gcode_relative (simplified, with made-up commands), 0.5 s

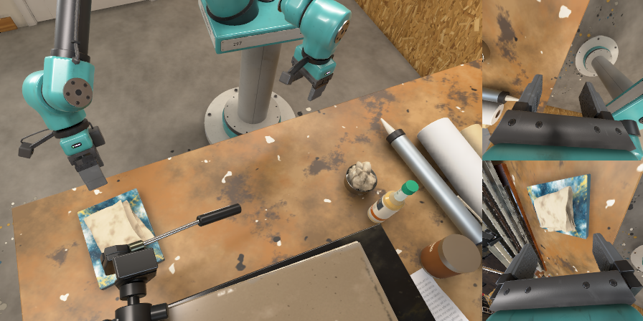R 632 -642 139, 57 11 -81, -79 -17 -58, 94. L 530 -98 163, 1 0 -100, -96 -27 -1, 64. Camera 1026 -462 804, -45 19 -88, 29 96 6

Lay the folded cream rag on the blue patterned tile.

T1 G91 G1 X-6.3 Y-1.4 Z1.4 A0.2 B-0.3 C0.0 S94.0
T2 G91 G1 X-8.9 Y4.4 Z8.8 A0.0 B0.0 C0.0 S94.0
